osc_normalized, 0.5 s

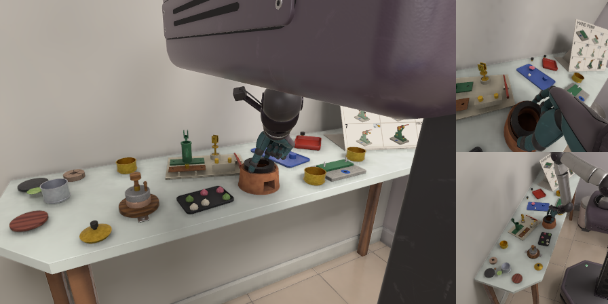R 431 -119 67, 31 21 -93, 55 -83 0, 51, tips 15 2 125, 15 91 125, 6 45 63, -10 43 56, -22 42 51. Base. Camera -145 239 352, 85 -39 -36, -42 -91 0

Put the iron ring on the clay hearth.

[0.000, -0.002, 0.010, 0.000, 0.000, 0.000, -0.14, -0.007, -0.141, -0.001, -0.005, 0.130, 0.001, 0.000, 0.000, 0.000, 0.000, 0.000, 0.000, 0.000, 0.000, 0.000, 0.000, 0.000, 0.000]
